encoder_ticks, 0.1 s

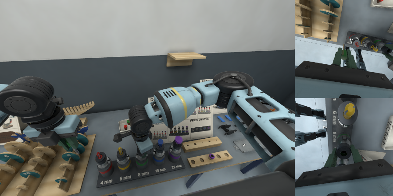R joints 106 18 -106 115 90 -74 168, 332 -29 150, 1 1 -100, 95 31 1, 41. L joints 116 53 -95 129 103 -91 75, 330 212 274, 1 1 -100, -2 -100 -1, 15. Torso joints 513. Base. Head -10 36. Camera 104 -15 605, 80 -15 -58, -18 -98 0
3253,2256,842,3361,3074,1202,3962,41,3369,2649,971,3513,3224,1010,2897,15,513,0,0,2048,1931,2452

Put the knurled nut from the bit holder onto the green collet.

3254,2251,841,3357,3077,1198,3962,54,3369,2649,971,3513,3224,1009,2897,0,513,0,0,2048,1931,2452
